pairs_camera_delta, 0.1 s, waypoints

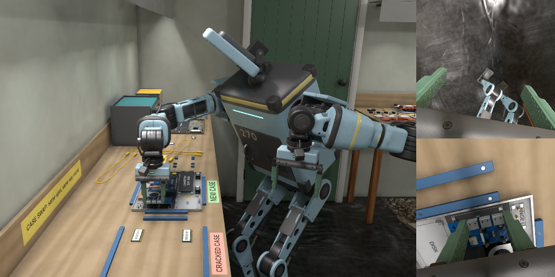R -183 204 1251, -1 96 29, -100 -1 -2, 50. L 252 147 1072, -1 96 28, -90 -13 41, 110. Base. Camera 591, 1 -96 -28

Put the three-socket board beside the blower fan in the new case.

R: position x=+0 y=+14 z=+4 grip=-4 | L: position x=+0 y=-1 z=+0 | base forward=+0 left=+0 turn_left=+0.0
